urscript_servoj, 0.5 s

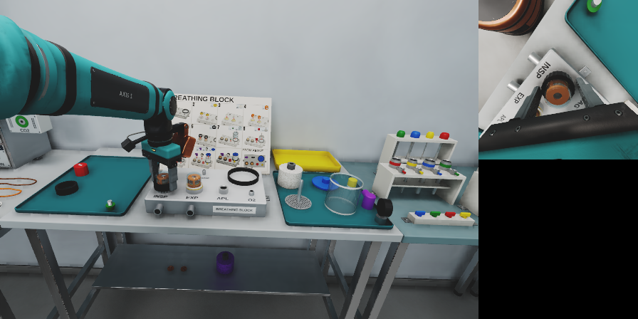R joints 24 -2 109 0 73 28, 575 -232 75, 0 0 -100, 79 61 0, 68. Camera -76 -241 436, 86 -29 -41, -30 -95 4
servoj([0.4233, -0.0367, 1.9009, 0.0000, 1.2748, 0.4869])
rq_move(98)

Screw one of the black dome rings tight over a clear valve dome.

servoj([0.4231, -0.0360, 1.8994, -0.0017, 1.2767, -0.7732])
